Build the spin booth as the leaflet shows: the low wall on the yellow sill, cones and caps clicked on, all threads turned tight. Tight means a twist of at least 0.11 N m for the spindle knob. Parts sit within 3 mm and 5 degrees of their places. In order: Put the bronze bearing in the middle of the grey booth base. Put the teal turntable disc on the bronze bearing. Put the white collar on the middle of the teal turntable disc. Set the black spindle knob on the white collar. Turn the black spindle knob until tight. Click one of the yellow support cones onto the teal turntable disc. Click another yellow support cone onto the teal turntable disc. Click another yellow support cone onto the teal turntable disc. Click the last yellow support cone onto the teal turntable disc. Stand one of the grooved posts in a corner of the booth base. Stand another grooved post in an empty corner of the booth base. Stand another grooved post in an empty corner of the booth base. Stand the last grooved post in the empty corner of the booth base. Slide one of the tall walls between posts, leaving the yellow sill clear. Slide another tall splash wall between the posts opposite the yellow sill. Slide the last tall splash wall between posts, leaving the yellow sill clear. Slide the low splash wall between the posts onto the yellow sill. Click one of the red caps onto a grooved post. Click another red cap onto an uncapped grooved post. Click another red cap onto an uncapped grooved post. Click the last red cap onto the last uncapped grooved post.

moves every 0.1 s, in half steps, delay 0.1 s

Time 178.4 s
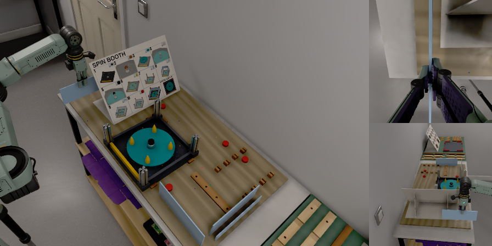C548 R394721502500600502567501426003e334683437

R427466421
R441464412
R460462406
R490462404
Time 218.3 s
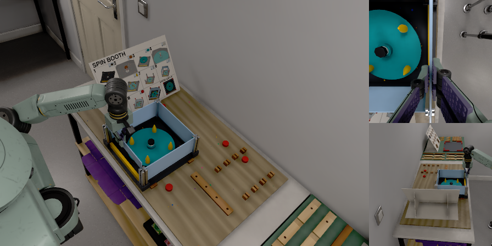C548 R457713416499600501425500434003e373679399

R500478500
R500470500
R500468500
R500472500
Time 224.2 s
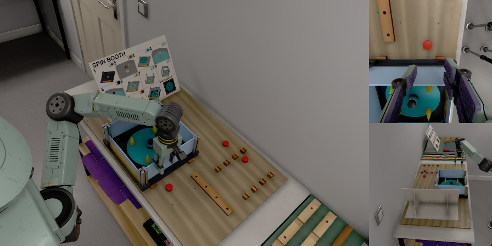C548 R503714392500600500425499434047e415672412

R522598490500500500500
R509594496
R500580500
R498558501501500497500
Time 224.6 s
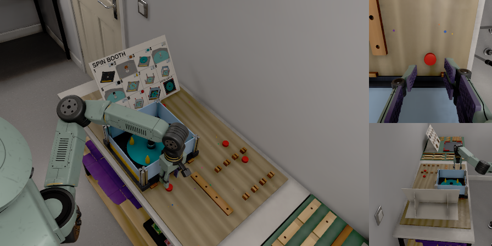C548 R507733389499600500425499434047e421678416

R498538501
R498518501
hold
R500500500
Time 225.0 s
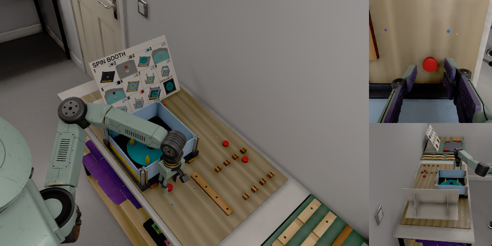C548 R506740390500600500425500434047e420682417

hold
R500502500
R501516502
R501532502
R501536502
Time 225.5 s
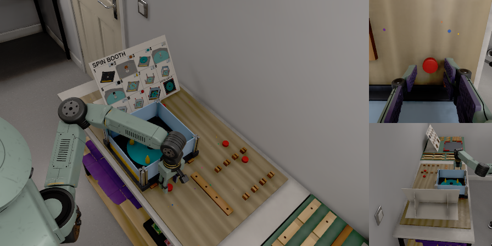C548 R507742390500600500425500434047e420683417

R500530500
R499516498
hold
hold
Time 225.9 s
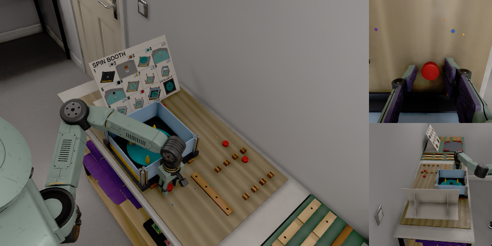C548 R507748390500600500425500434047e421685418

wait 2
R501500502500500500471
hold
R500500500
hold
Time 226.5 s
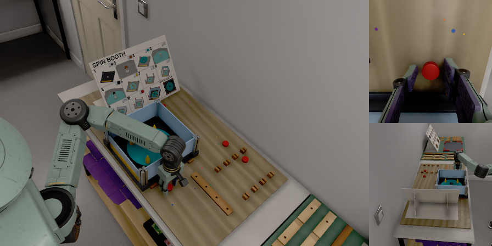C548 R507748390500600500425500434041e421685418

hold
hold
hold
hold
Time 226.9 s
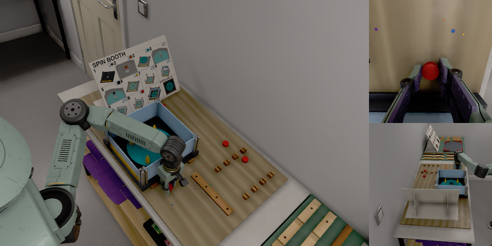C548 R507748390500600500425500434028e421685418

hold
hold
R500486500
R500468500
R498444501500494500500
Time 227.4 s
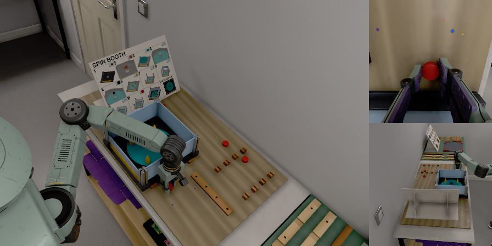C548 R507745390500600500425500434028e420685418

R498426501500486500500
R494406501500474500500e499480492
R487398499500464500500e495478489
R473402499498452501500
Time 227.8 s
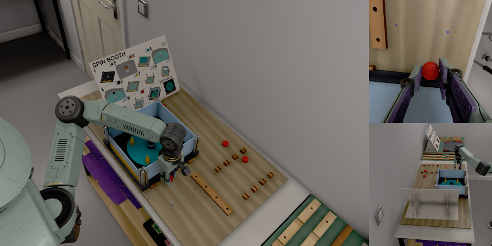C548 R505728390501600500435501424028e419680416

R460410498499440503500
R449428499501432502500e459470481
R445448500500430500500e451484484
R442464502498430501500e442482478
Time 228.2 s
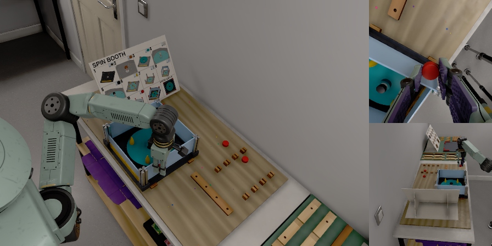C548 R496711390501600500474501403028e412671412

R441472500499430503500e448492482
R449482499501438502500e454498485
R457492502500448500500e457494482
R469506499498462501500e466500489
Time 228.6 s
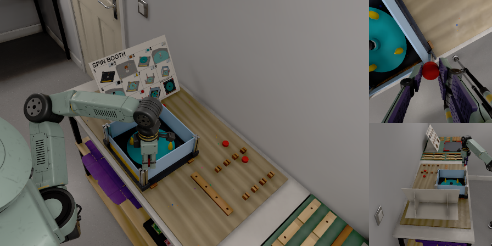C548 R485705390500600501522500403028e401669408

R482514499498476501500e482510499
R494512501e495510504
R498504501e499504503
hold
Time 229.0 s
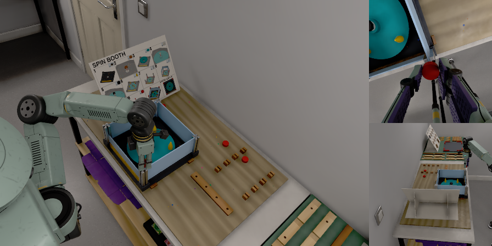C548 R481707390500600500537500407028e396670407

hold
R500512500
R498524501
R498526501
R500522500
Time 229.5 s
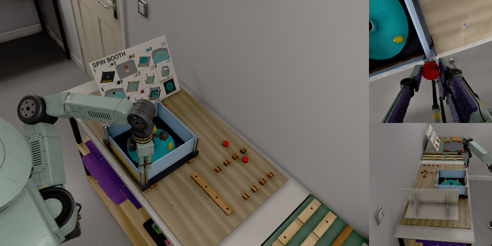C548 R481710390500600500536500407028e395671407

R500516500
R500514500
R500512500
R500512500
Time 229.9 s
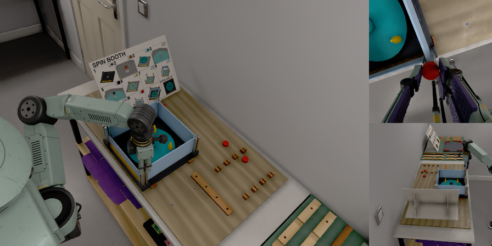C548 R481714390500600500536500407028e395673408

R500512500
R500514500
R500516500
R500518500
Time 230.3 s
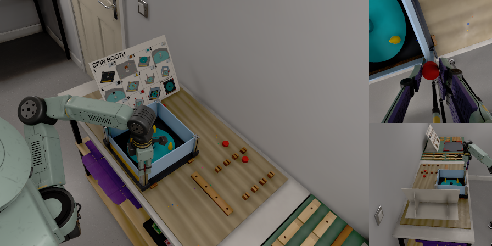C548 R481715390500600500537500407028e395674408

R500518500
R500516500
R500510500501500502500
R500502500
R500496500
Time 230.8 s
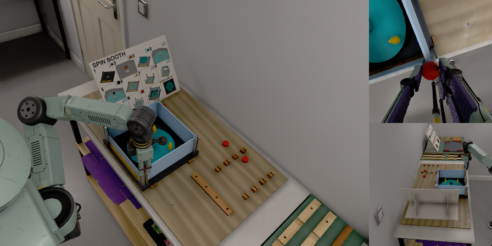C548 R481716390501600500537500407028e395674408

R498490501
R498490501
R500494500
hold
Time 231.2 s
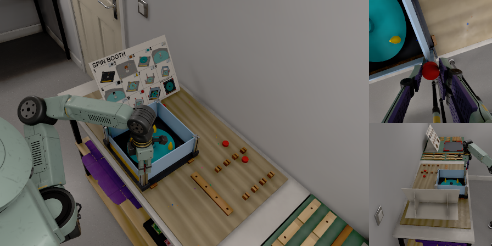C548 R481714390500600500536500407028e395673408

hold
R500504500
R498508501
hold
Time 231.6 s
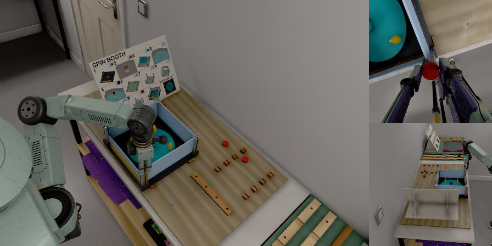C548 R481715390500600500536500407028e395673408

R500502500500498500516
R500500500
hold
hold
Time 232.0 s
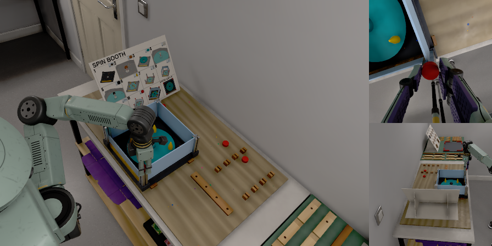C548 R481715390500600500537500407032e394674408

hold
hold
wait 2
R500484500
R502470499
